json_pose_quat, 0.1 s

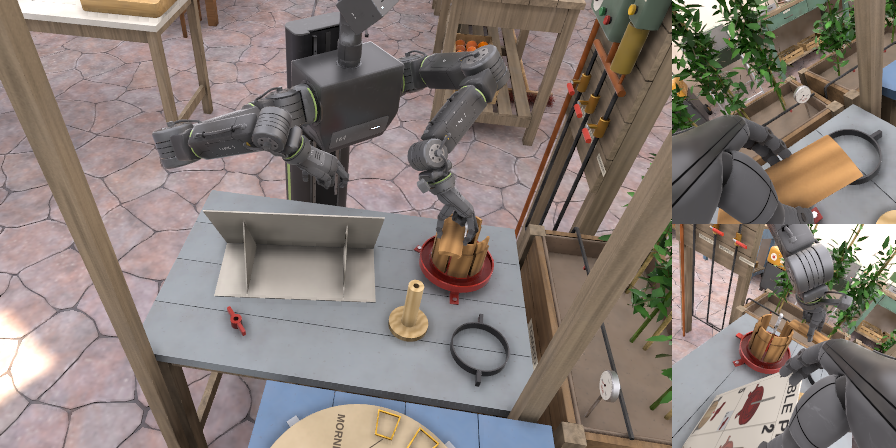R 363 -262 1099, -23 18 -96, 62 78 0, 69, tips 12 -2 105, 20 80 105, 5 80 105, -9 33 55, -18 33 50. L 579 -40 993, 21 -24 -95, -74 -67 1, 44, tips 12 -11 105, 19 -69 106, 5 -67 105, -9 -35 48, -18 -35 43. Base. Camera 1143 -738 1837, -60 40 -69, 52 85 3
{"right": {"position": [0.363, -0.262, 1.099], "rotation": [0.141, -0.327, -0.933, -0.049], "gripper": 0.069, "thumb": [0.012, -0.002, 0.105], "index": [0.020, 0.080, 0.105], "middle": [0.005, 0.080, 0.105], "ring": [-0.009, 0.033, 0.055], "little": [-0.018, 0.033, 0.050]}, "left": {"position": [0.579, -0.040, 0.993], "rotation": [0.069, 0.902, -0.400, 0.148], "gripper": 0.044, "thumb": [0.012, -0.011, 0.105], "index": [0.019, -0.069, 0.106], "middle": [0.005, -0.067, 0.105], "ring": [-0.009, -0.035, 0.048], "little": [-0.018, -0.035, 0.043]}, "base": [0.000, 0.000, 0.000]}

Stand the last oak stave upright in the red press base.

{"right": {"rotation": [0.141, -0.327, -0.933, -0.048], "gripper": 0.070, "thumb": [0.012, -0.001, 0.104], "index": [0.020, 0.081, 0.105]}, "left": {"gripper": 0.030, "thumb": [0.013, -0.029, 0.101], "index": [0.019, -0.058, 0.105], "middle": [0.005, -0.056, 0.103], "ring": [-0.009, -0.035, 0.047]}, "base": [0.046, 0.009, -0.004]}
